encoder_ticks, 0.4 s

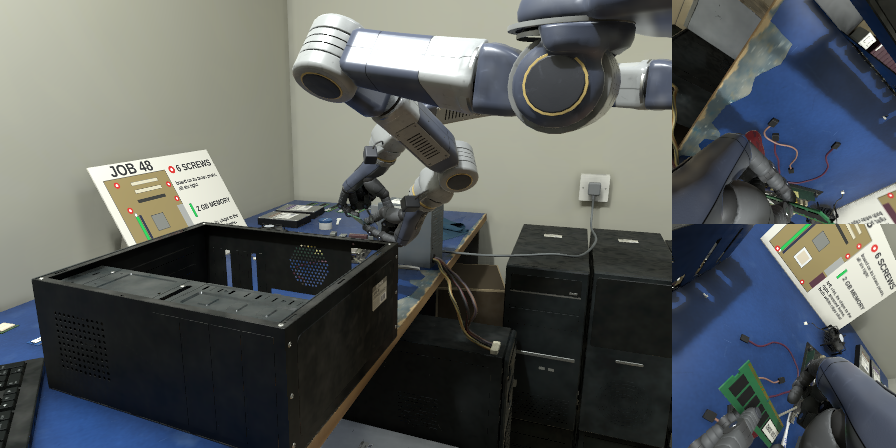R joints -8 90 -100 59 64 -70 44, 576 91 158, -1 -31 -95, 90 41 -14, 26, tips 16 18 107, 17 75 107, 6 44 74, -10 39 64, -21 38 58. L joints 21 96 -125 108 30 -68 -45, 541 124 157, 96 25 -9, 3 24 97, 0, tips 10 -42 122, 17 -51 125, 6 -45 63, -10 -43 56, -22 -42 51. Torso joints 659. Base. Camera -265 775 411, 79 -56 -24, -58 -81 -2
1952,3075,907,2717,2777,1248,2546,26,16,18,107,17,75,107,6,44,74,-10,39,64,-21,38,58,2291,3137,629,3278,2391,1269,1540,0,10,-42,122,17,-51,125,6,-45,63,-10,-43,56,-22,-42,51,659,0,0,2048

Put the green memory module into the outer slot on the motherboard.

1949,3083,915,2716,2781,1238,2542,26,16,18,107,17,75,107,6,44,74,-10,40,65,-22,39,60,2291,3138,629,3278,2390,1269,1540,0,22,-67,110,23,-21,108,6,-45,63,-10,-43,56,-21,-41,51,659,0,0,2048
